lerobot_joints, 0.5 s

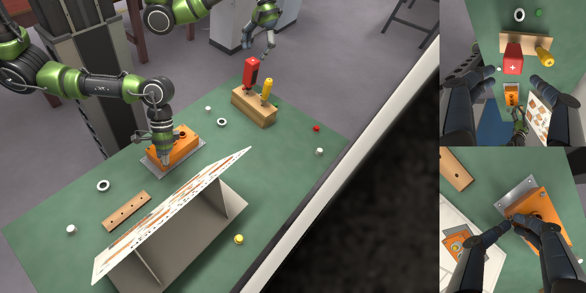R joints -36 -11 103 -31 -84 -114, 357 -73 929, -16 0 -99, -85 51 13, 3, tips 0 -11 144, 12 9 146, -12 8 145. L joints 44 -11 133 36 -99 146, 346 366 1114, -2 -17 -99, 99 -14 0, 58, tips 0 38 145, 12 -37 147, -12 -37 146. Torso joints 816. Base. Camera 778 -320 1604, -38 48 -79, 73 68 6
{"right_j1.pos": -36.2, "right_j2.pos": -10.7, "right_j3.pos": 103.2, "right_j4.pos": -31.4, "right_j5.pos": -83.6, "right_j6.pos": -113.7, "right_grip.pos": 2, "right_thumb_x.pos": 0.0, "right_thumb_y.pos": -11.2, "right_thumb_z.pos": 144.5, "right_index_x.pos": 11.5, "right_index_y.pos": 9.3, "right_index_z.pos": 146.0, "right_middle_x.pos": -11.5, "right_middle_y.pos": 8.5, "right_middle_z.pos": 145.5, "left_j1.pos": 43.8, "left_j2.pos": -10.6, "left_j3.pos": 133.2, "left_j4.pos": 36.3, "left_j5.pos": -99.1, "left_j6.pos": 145.5, "left_grip.pos": 46, "left_thumb_x.pos": 0.0, "left_thumb_y.pos": 37.9, "left_thumb_z.pos": 145.4, "left_index_x.pos": 11.5, "left_index_y.pos": -37.1, "left_index_z.pos": 146.7, "left_middle_x.pos": -11.5, "left_middle_y.pos": -37.1, "left_middle_z.pos": 146.5, "t1.pos": 815.8, "forward.pos": 0.0, "left.pos": 0.0, "turn_left.pos": 0.0}

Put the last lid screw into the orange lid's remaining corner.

{"right_j1.pos": -36.2, "right_j2.pos": -10.7, "right_j3.pos": 102.6, "right_j4.pos": -31.4, "right_j5.pos": -83.0, "right_j6.pos": -113.4, "right_grip.pos": 1, "right_thumb_x.pos": 0.0, "right_thumb_y.pos": -10.7, "right_thumb_z.pos": 143.7, "right_index_x.pos": 11.5, "right_index_y.pos": 8.2, "right_index_z.pos": 145.4, "right_middle_x.pos": -11.5, "right_middle_y.pos": 8.1, "right_middle_z.pos": 145.3, "left_j1.pos": 43.8, "left_j2.pos": -10.6, "left_j3.pos": 133.2, "left_j4.pos": 36.3, "left_j5.pos": -99.1, "left_j6.pos": 145.5, "left_grip.pos": 46, "left_thumb_x.pos": 0.0, "left_thumb_y.pos": 37.8, "left_thumb_z.pos": 145.4, "left_index_x.pos": 11.5, "left_index_y.pos": -36.8, "left_index_z.pos": 146.7, "left_middle_x.pos": -11.5, "left_middle_y.pos": -36.9, "left_middle_z.pos": 146.4, "t1.pos": 815.8, "forward.pos": 0.1, "left.pos": 0.1, "turn_left.pos": 0.0}
